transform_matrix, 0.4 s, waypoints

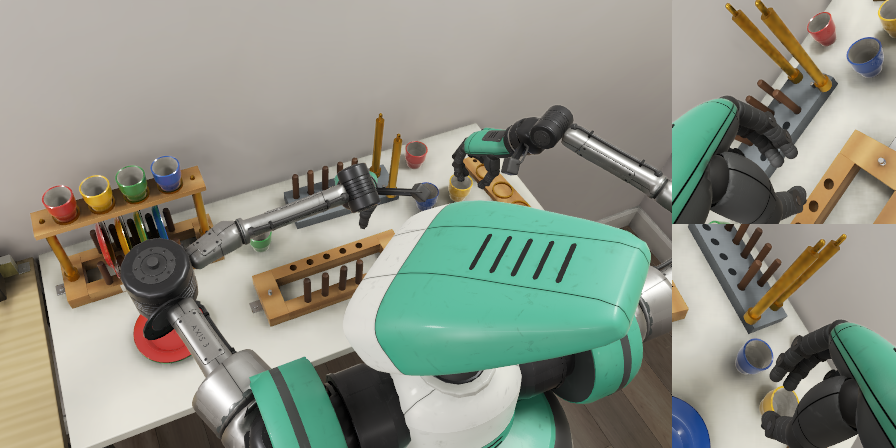R 461 -318 986, 1 0 -100, 86 50 0, 26, tips 15 26 124, 24 67 125, 6 67 125, -10 40 66, -22 39 59. L 459 -78 986, -1 0 -100, -90 43 1, 25, tips 15 -27 124, 23 -66 125, 6 -67 125, -10 -40 62, -22 -39 57. Base. Camera -208 277 1946, 55 -25 -80, -39 -92 2
right matrix: -0.503 0.864 0.008 0.461 0.864 0.503 -0.005 -0.318 -0.008 0.004 -1.000 0.986; gripper: 0.026; thumb: 0.015 0.026 0.124; index: 0.024 0.067 0.125; middle: 0.006 0.067 0.125; ring: -0.010 0.040 0.066; little: -0.022 0.039 0.059
left matrix: -0.429 -0.903 -0.014 0.459 -0.903 0.429 0.002 -0.078 0.004 0.013 -1.000 0.986; gripper: 0.025; thumb: 0.015 -0.027 0.124; index: 0.023 -0.066 0.125; middle: 0.006 -0.067 0.125; ring: -0.010 -0.040 0.062; little: -0.022 -0.039 0.057
base: 0.000 0.000 0.000

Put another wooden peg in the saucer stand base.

right middle: 0.007 0.067 0.125; ring: -0.010 0.040 0.065; little: -0.021 0.039 0.060
left matrix: -0.672 -0.740 -0.012 0.576 -0.740 0.673 -0.003 -0.133 0.010 0.007 -1.000 0.967; gripper: 0.026; middle: 0.006 -0.068 0.125; ring: -0.010 -0.040 0.066; little: -0.021 -0.039 0.060
